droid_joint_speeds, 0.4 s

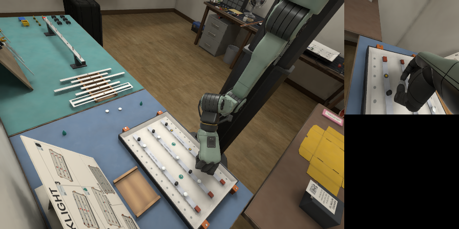R joints 4 -5 126 29 -94 -43, 469 84 846, 2 1 -100, 67 74 2, 3, tips 22 38 129, 24 70 130, 8 52 85, -13 49 76. Torso joints 623. Base. Camera 917 105 1469, -63 -32 -70, -63 74 23

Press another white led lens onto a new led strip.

[-0.18, -0.10, 0.07, -0.08, 0.10, 0.12, 0.99, 0.000, 0.000, 0.000, 0.000, 0.000, 0.000, 0.000, 0.000, 0.000, 0.000, 0.000, 0.000, 0.000, 0.000, 0.000, 0.000]
